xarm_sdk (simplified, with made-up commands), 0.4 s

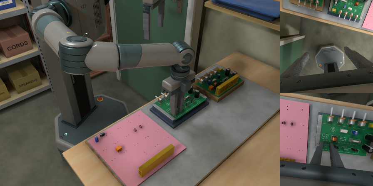R 685 -240 67, 0 0 -100, 38 92 0, 23. L 472 -2 265, 0 0 -100, 0 -100 0, 128. Base. Camera 909 -940 753, -37 67 -64, 88 47 -2
right.set_servo_cartesian([685.3, -240.4, 66.7, -179.9, 0.3, 157.6])
right.set_gripper_position(150)
left.set_servo_cartesian([471.5, -2.3, 264.9, -179.9, 0.1, 0.0])
left.set_gripper_position(850)
base.move(0.0, 0.0, 0.0)

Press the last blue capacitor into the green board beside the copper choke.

right.set_servo_cartesian([676.2, -250.2, 94.5, -180.0, 0.2, 154.6])
left.set_servo_cartesian([471.7, -2.2, 264.5, -179.9, 0.1, 0.0])
base.move(-0.1, -0.1, 0.0)
